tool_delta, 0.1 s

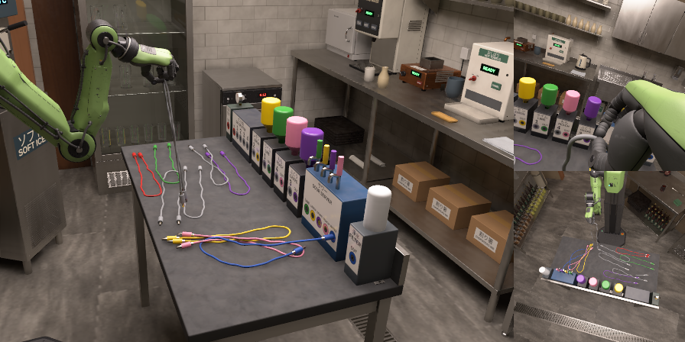R -234 373 1351, 21 90 38, 94 -30 19, 0, tips 18 36 107, 19 52 109, 7 44 65, -10 42 57. Base. Camera 845, 2 42 91, 100 -4 0

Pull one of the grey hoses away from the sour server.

R500500499500500500501t500505497i501495497m500500500r500500501 B500500500
